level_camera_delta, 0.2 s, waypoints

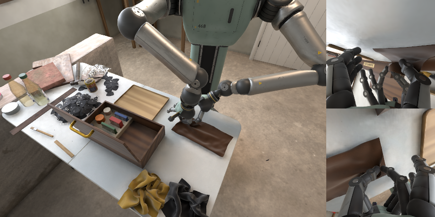R 66 683 541, -9 96 26, -64 -26 72, 0, tips 0 -10 146, 23 77 145, 0 7 149, -23 78 145. L 93 701 585, -76 63 -13, 30 16 -94, 90, tips 0 54 145, 23 -53 147, 0 -53 147, -23 -53 147. Base. Camera 729, -3 74 67, 100 4 0

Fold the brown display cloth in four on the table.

R499506503489497496501t500513494i500501500m500478489r500500500 L500500500500500500501t500500500i500500500m500500500r500500500 B500500500
